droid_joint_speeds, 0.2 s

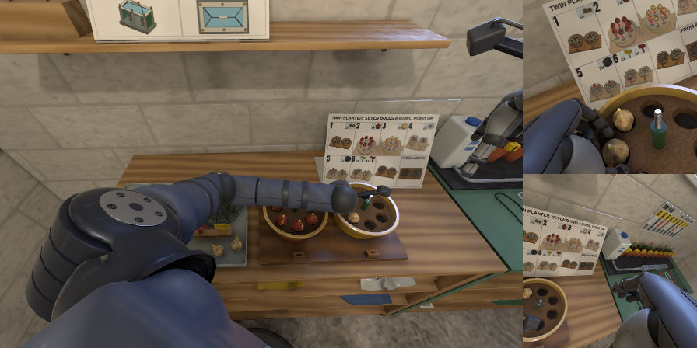R joints 98 20 -70 97 -116 102 -111, 553 -27 462, 0 0 -100, 100 0 0, 96, tips 15 -12 123, 21 106 124, 4 106 125, -13 107 122, -28 104 102. L joints 43 28 -64 95 7 -80 107, 607 128 104, 27 -25 -93, -75 -66 -4, 25, tips 16 -19 125, 15 -74 126, 6 -44 71, -10 -41 62, -22 -39 57. Torso joints 847. Base. Head 43 47. Camera 108 54 698, 49 46 -73, 68 -73 0

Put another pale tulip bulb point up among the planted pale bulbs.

[0.00, 0.00, 0.00, 0.01, 0.00, 0.00, 0.01, 0.00, 0.000, 0.000, 0.000, 0.000, 0.000, 0.000, 0.000, 0.000, 0.000, 0.000, 0.000, 0.000, 0.000, 0.000, 0.000, 0.10, 0.04, 0.05, 0.18, 0.13, -0.22, -0.06, 0.70, -0.001, 0.005, -0.003, 0.000, 0.000, 0.000, 0.000, 0.002, 0.005, 0.000, -0.002, 0.008, 0.000, 0.000, 0.000, 0.002, 0.000, 0.000, 0.00, 0.00, 0.00]
